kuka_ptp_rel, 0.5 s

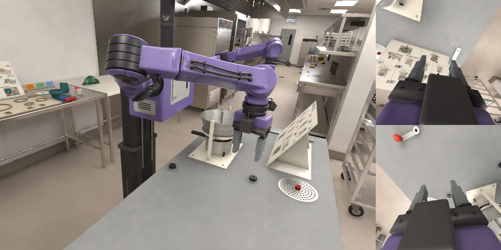R joints 136 55 46 105 83 96 -66, 493 -290 252, 1 -1 -100, -97 26 -1, 60. L joints 120 73 79 100 52 133 -18, 469 392 323, 0 0 -100, -6 100 0, 60. Torso joints 791. Base. Camera 547 -891 567, -36 85 -38, 91 41 6

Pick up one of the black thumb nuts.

R: PTP_REL {A1 -14.95, A2 -16.28, A3 6.39, A4 -3.95, A5 1.86, A6 -11.97, A7 13.07}
